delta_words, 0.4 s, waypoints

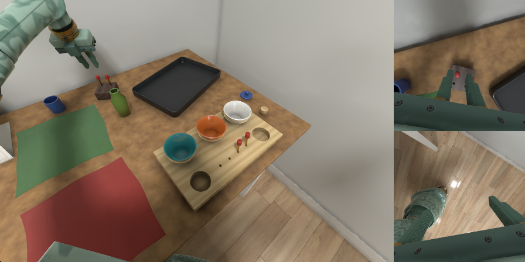R 505 176 16, 0 100 0, 98 0 -20, 110. L -396 315 570, -4 96 28, 99 0 16, 24. Base. Head 11 51. Camera 442, 0 78 62, 100 0 0

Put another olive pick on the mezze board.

R right 0 L left 1 down 55 tipaway 0 B500500500
